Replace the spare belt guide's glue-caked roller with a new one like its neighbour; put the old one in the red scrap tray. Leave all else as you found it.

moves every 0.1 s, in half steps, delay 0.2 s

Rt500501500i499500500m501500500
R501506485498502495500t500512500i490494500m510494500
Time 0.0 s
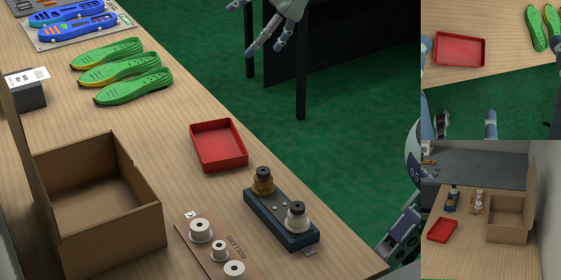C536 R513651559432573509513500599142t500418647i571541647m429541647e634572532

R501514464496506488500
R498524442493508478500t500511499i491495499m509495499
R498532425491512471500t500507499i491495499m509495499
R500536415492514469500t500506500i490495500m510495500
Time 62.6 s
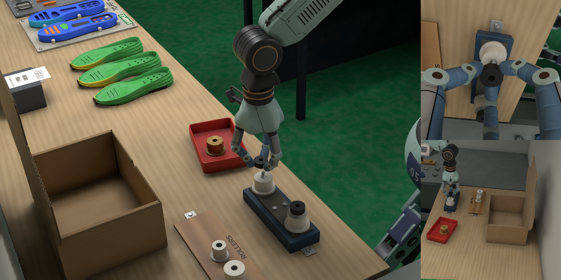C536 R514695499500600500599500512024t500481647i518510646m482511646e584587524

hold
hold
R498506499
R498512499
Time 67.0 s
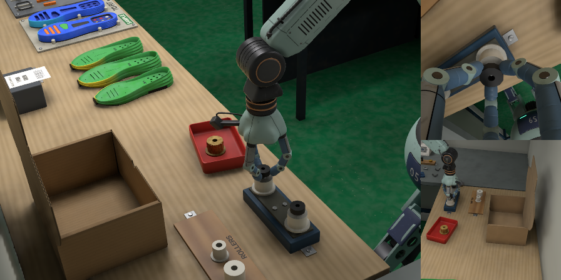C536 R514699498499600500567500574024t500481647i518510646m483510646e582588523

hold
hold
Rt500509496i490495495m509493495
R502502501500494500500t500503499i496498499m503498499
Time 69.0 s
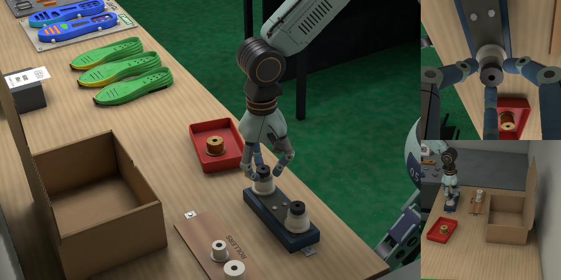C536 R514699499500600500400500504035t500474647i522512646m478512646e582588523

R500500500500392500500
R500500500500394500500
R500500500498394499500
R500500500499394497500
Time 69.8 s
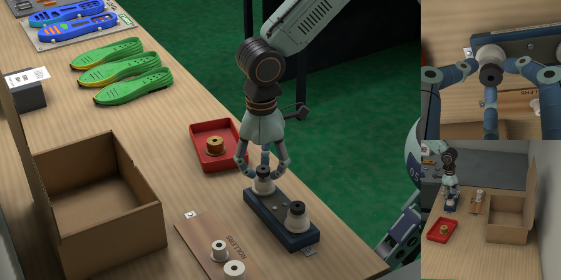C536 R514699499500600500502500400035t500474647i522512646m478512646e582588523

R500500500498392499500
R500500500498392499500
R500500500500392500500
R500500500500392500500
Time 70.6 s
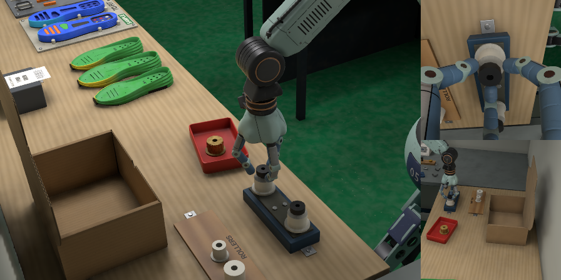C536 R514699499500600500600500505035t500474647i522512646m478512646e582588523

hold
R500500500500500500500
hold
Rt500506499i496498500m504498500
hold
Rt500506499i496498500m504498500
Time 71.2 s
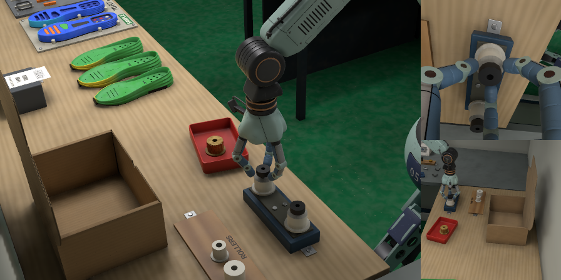C536 R514699499500600500599500514033t500475647i522512646m479512646e582588523

R500500500500502500500t500500499i496498500m504497500
R500500500500504500500t500499500i496498500m500499500
R500500500500508500500t500503499i497499499m503498499
R500500500500514500500t500508497i493496496m508496496
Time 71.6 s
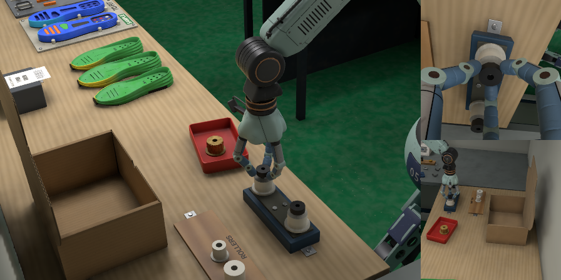C536 R514699499500600500599500513027t500478647i519510647m482511647e582588523

R500502500500532500500t500511496i488494494m513493494
R500500500500550500500t500508497i490495495m510494495
R500500500500574500500i491496496
R500500500502594501500i490496496
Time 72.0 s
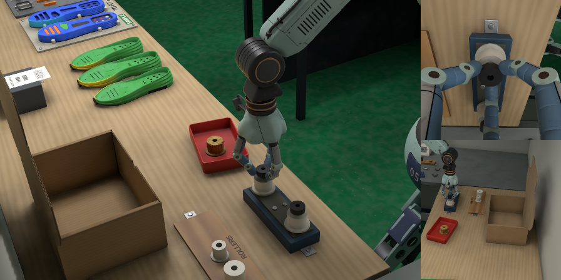C536 R514699498500600500599500489024t500479646i518509646m483511646e582588523

R500500500502602501500t500508497i489496495m509493495
R502500501502602501500t500509496i488495494m511492494
R502500501500602500500t500510496i487494494m512491494
R500500500500602500500t500511496i487494494m513491493
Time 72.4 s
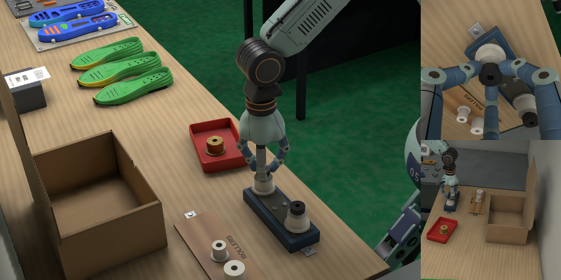C536 R514699498500600500566500425024t500479646i517509646m483510646e582588523

R499500502502604501500
R502500501502602501500
R502500501500602500500
R502500501500602500500
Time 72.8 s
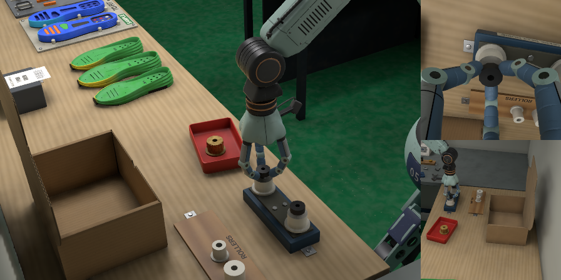C536 R514699498500600500503500400024t500480646i517510646m483511646e582588523

R502500501500602500500
R500500500500602500500
R500500500500604500500
R502500501500604500500
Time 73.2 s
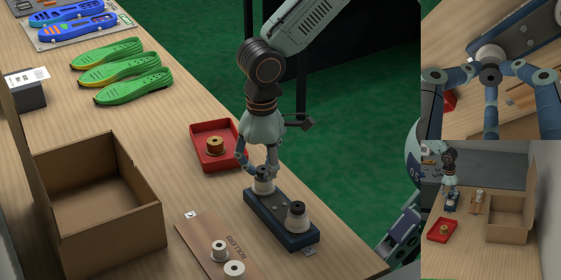C536 R514699498500600500425500434024t500480646i517510646m483511646e582588523

R502500501500604500500
R500500500501602498500
R500500500503602499500
R502500501502604501500
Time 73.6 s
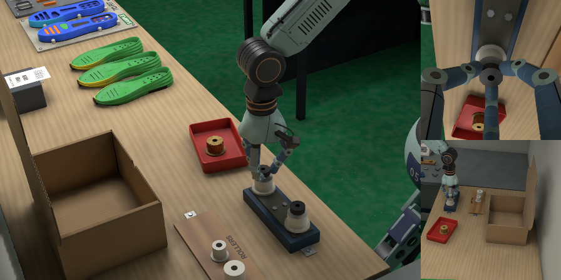C536 R514699498500600500400500506024t500480646i517510646m483511646e582588523

R502500501499602502500
R502500501500602500500
R502500501500602500500
R502500501502604501500
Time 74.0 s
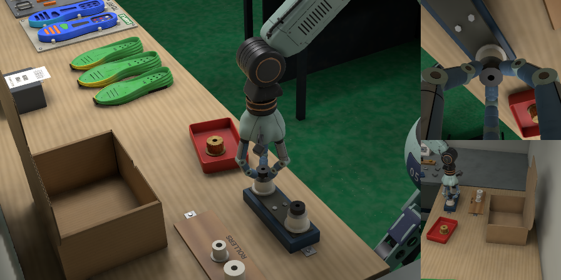C536 R514699499500600500433500574024t500480646i517510646m483511646e582588523

R502500501502604501500
R500500500500596500500i486495494
R500500500500560500500
hold
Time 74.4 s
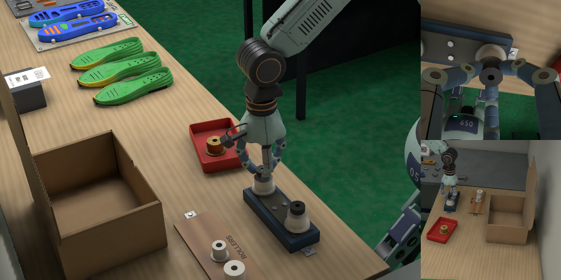C536 R514699499500600500503500600024t500480646i518510646m484511646e582588523

hold
R502500501
Rt500508496i489496495m509493495
Rt500503499i496499499m503498499
R502500501500496500500t500499500i501501500m499501500
R502500501500480500500t500497500i503502500m497502500
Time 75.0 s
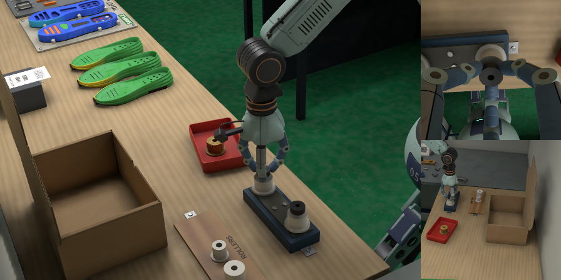C536 R514699499500600500512500599024t500480646i517510646m483511646e582588523

R500500500500460500500t500496500i503502500m497502500
R500500500500430500500
R500500500498406499500m498501500
R500500500499398497500m498500500
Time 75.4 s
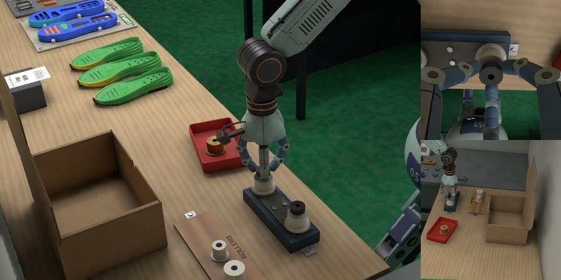C536 R514699499499600500489500599031t500476647i520512646m481513646e582588523

R500500500500398500500i501500500
R500500500500394500500
R500500500500394500500
R498500499498394499500
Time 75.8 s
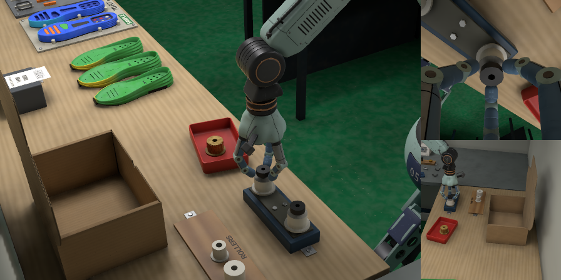C536 R514699499500600500423500564034t500475647i521512647m479513647e582588523

R500500500498396499500t500499500
R500500500500396500500
R500500500500396500500
R500500500500396500500
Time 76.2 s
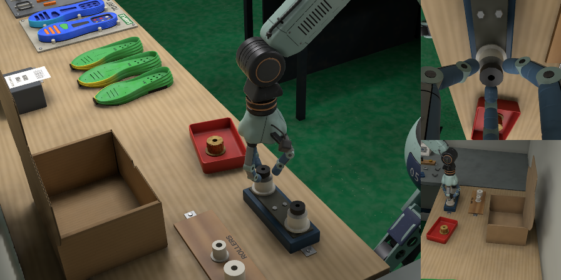C536 R514699499500600500401500489034t500475647i522512647m478513647e582588523

R500500500498396499500
R500500500498394499500
R500500500500396500500
R500500500500394500500
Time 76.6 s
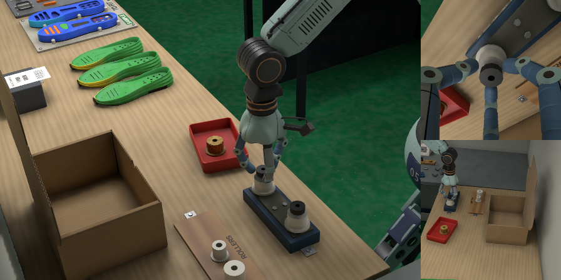C536 R514699499500600500431500428035t500474647i522512647m478513647e582588523

R500500500500396500500
R500500500500396500500
R500500500500394500500
R500500500500396500500
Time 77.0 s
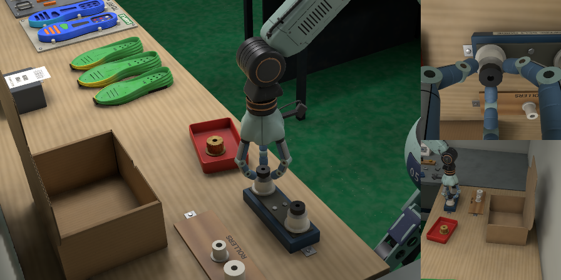C536 R514699499500600500514500401035t500474647i522512647m478513647e582588523

R500500500500396500500
R500500500498396499500
R500500500498394499500
R500500500500396500500
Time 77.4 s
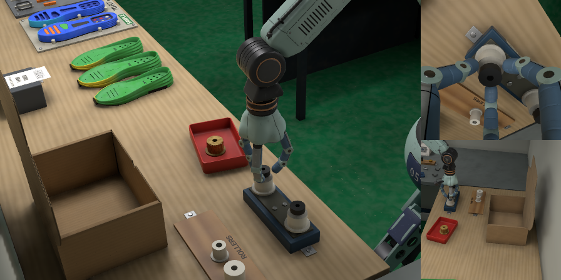C536 R514699499500600500574500433035t500474647i522512647m478513647e582588523

R500500500500404500500
R500500500500440500500
R500500500500478500500
hold
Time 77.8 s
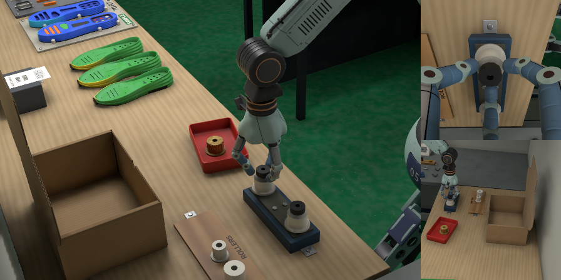C536 R514699499500600500600500509035t500474647i522512647m478513647e582588523

hold
Rt500505500i496498500m504497500
R500500500500502500500
Rt500505500i496498500m504497500
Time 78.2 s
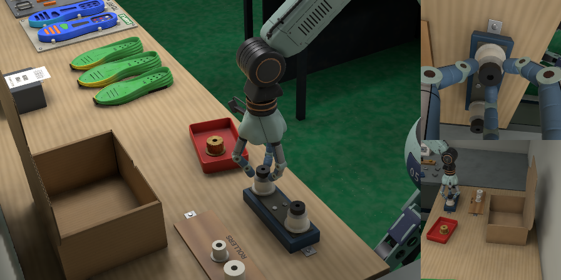C536 R514699499500600500599500514033t500475647i521512647m479512647e582588523

R500500500500504500500t500500499i495497500m505498500
R500500500500508500500t500503499i498499499m503499499
R500500500500514500500t500507497i493496496m507496496
R500500500500532500500t500512495i488493493m512492493
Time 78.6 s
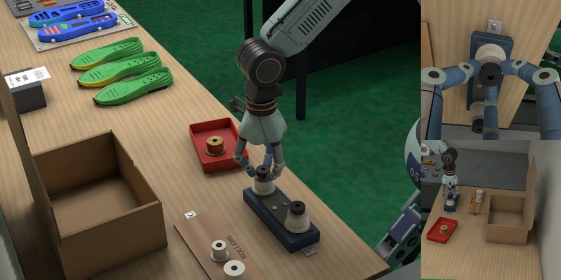C536 R514699498500600500599500511027t500477647i518510647m482511647e582588523

R500500500500550500500t500512495i486492493m513491493
R500500500500574500500i486493493
R500500500502594501500i486494494
R500500500502602501500
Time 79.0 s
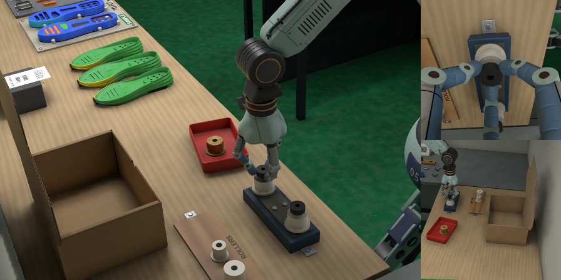C536 R514700498500600500596500473024t500479646i518509646m483511646e582588523

R501500503500602500500
R501498503500602500500
R502500501500602500500
R502500501502604501500
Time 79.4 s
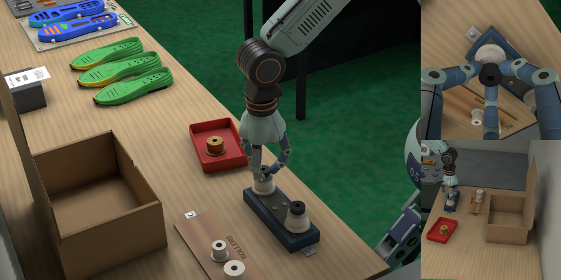C536 R514699498500600500550500413024t500480646i517510646m483511646e582588523

R502500501503604499500
R502500501500604500500t500510496m512490493
R502500501500604500500
R502500501500602500500
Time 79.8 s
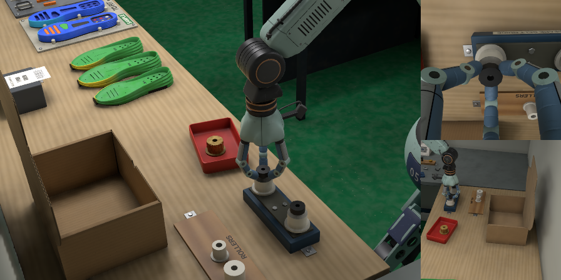C536 R514700498500600500473500404024t500480646i517510646m483511646e582588523

R502500501500602500500
R502500501500604500500
R502500501501604498500
R502500501501602498500
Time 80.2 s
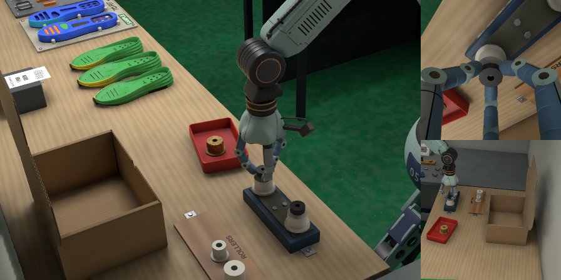C536 R514700498500600500418499442024t500480646i517510646m482510646e582588523

R502500501502604501500
R502500501502604501500
R502500501500602500500
R502500501500602500500
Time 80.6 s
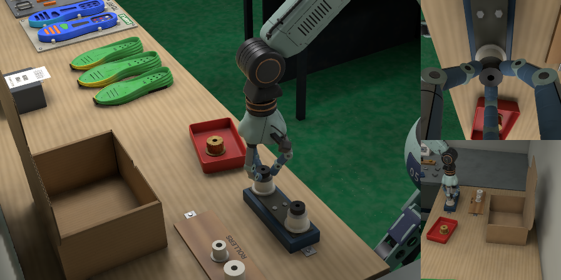C536 R514700499500600500402500517024t500480646i517510646m483510646e582588523

R502500501500604500500
R502500501500602500500
R502500501502602501500
R503500499503604499500
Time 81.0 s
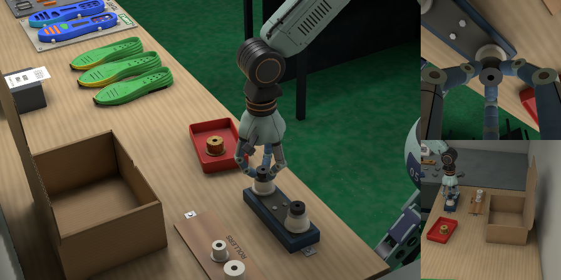C536 R514700499500600500443500582024t500480646i517510646m483510646e582588523

R501500498500596500500
R500500500500560500500
hold
hold
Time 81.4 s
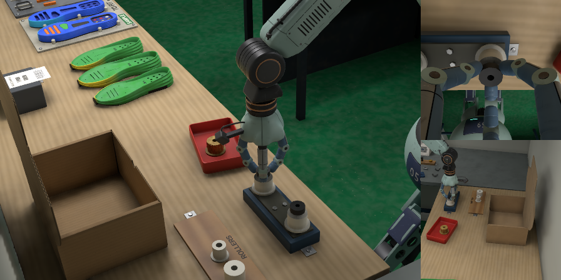C536 R514700499500600500513500599024t500479646i518510646m483510646e582588523

R502500501500500500500t500508497i488495495m510491495
hold
Rt500506498i491496496m507493496
Rt500502499i497499499m503498499
R501500498500496500500t500499500i501501500m499501500
R501500498500480500500t500497500i502502500m497502500
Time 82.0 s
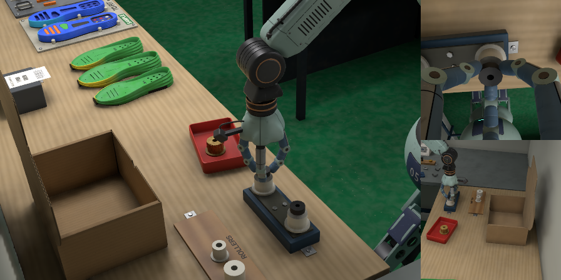C536 R514700499500600500514500599025t500479647i518510646m483510646e582588523

R500500500500458500500i502502500
R500500500500430500500
R500500500498408499500i501500500
R500500500498398499500i502500500m498501500
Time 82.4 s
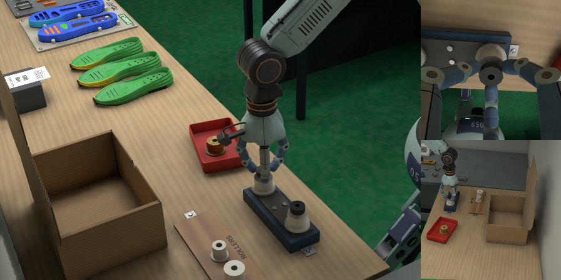C536 R514700499500600500482500598031t500476647i520512647m480512646e582588523

R500500500500394500500t500499500
R500500500500394500500
R500500500500394500500i500501500
R500500500498394499500
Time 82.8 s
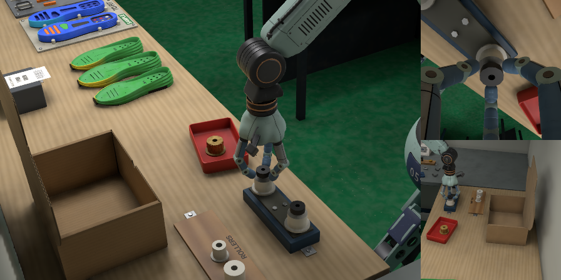C536 R514700499500600500424500565034t500475647i522512647m479513646e582588523

R500500500498396499500
R500500500500396500500
R500500500500396500500
R500500500500394500500
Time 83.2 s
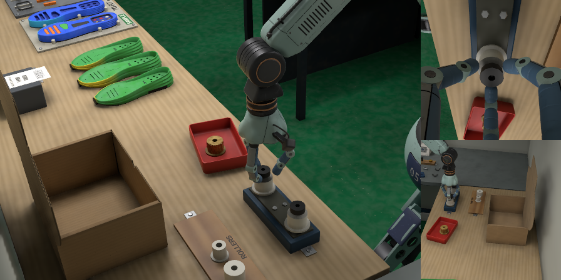C536 R514700499500600500402500481034t500475647i522513647m478513646e582588523

R500500500500394500500
R500500500500394500500
R500500500501396498500
R500500500499394497500
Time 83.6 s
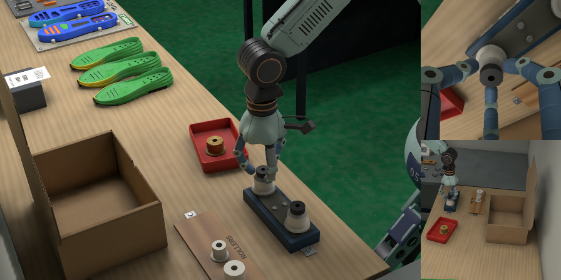C536 R514700499500600500446500416034t500475647i522513647m478513646e582588523

R498500499498394499500
R500500500500394500500
R500500500500396500500
R500500500498394499500
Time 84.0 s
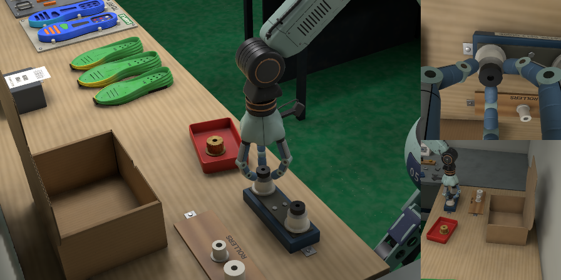C536 R514700499500600500523500403034t500475647i522513647m478513646e582588523

R500500500498394499500
R500500500500396500500
R500500500500396500500
R500500500498394499500
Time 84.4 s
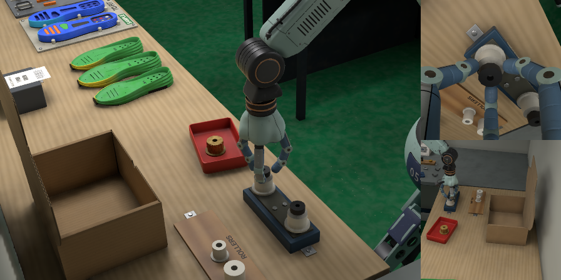C536 R514700499500600500580500441034t500475647i522513647m478513646e582588523

R500500500498402499500
R500500500499440502500
R500500500499480502500
hold
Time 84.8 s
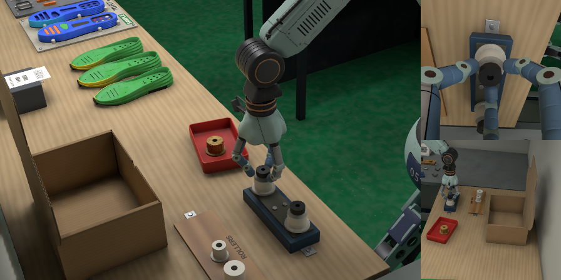C536 R514700499500600500600500510034t500475647i522513647m478513646e582588523

hold
Rt500505500i496497500m504497500
hold
R500500500500502500500t500505500i496497500
R500500500500504500500t500501500i495497500m504498500
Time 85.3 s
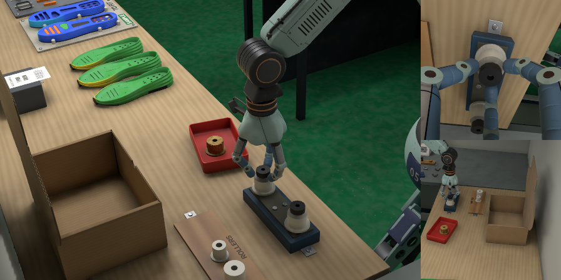C536 R514700499500600500599500513033t500476647i521513647m479513646e582588523

R500500500500508500500t500503499i497498499m502499499
R500500500500514500500t500507497i492496496m507496497
R500500500500532500500t500511495i487493493m512493494
R500500500501550498500t500512494i486493492m513492493
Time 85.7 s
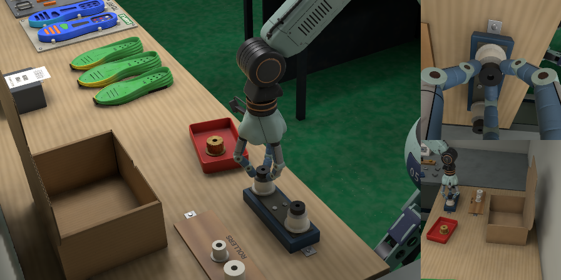C536 R514700499500600500600500508026t500478647i518510647m482511647e582588523

R500500500501574498500t500512495
R502500501502594501500
R502498501502604501500
R500498500500606500500m512492494
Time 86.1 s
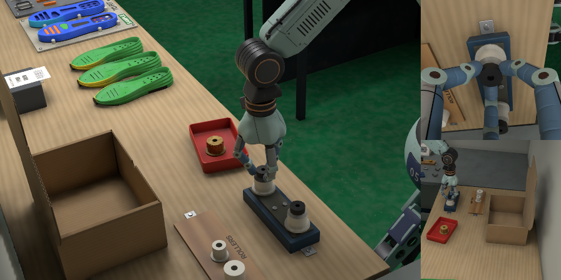C536 R514700499500600500593500464024t500480646i517510646m483510646e582588523

R500500500500604500500
R502500501502604501500
R502500501502604501500
R500498500500604500500
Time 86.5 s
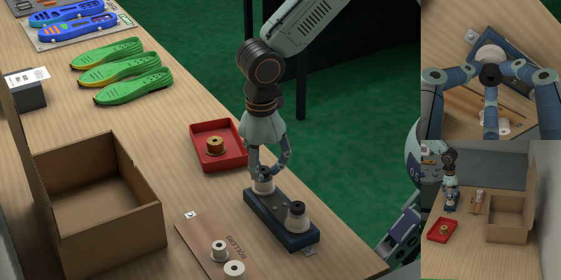C536 R514700499500600500548500412024t500480646i517510646m483510646e582588523

R500498500500604500500
R500500500500606500500
R502500501500606500500
R502498501500606500500
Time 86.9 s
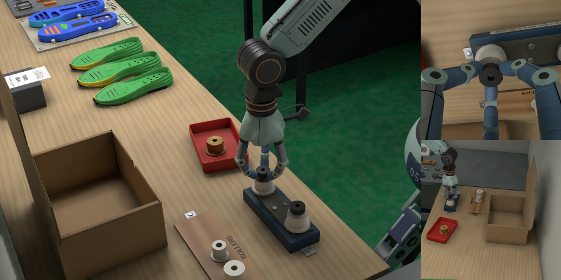C536 R514700498500600500462500407024t500480646i517510646m483510646e582588523

R500498500501604498500
R500500500501604498500t500510496i487491494m513491493
R500500500502604501500
R502498501502606501500
